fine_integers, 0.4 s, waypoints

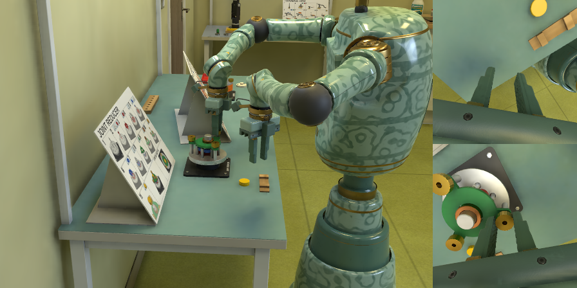R 478 -22 941, 0 -2 -100, -21 -98 2, 25. L 331 240 965, 0 -1 -100, -71 -70 0, 30. Base. Camera 307 1572 1538, 10 -92 -37, -99 -11 2
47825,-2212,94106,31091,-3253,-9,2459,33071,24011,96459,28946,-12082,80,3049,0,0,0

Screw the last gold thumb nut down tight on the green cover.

47751,-2200,93706,31088,-3255,-4,4,33062,24010,96462,28947,-12084,83,3049,-4,3,0
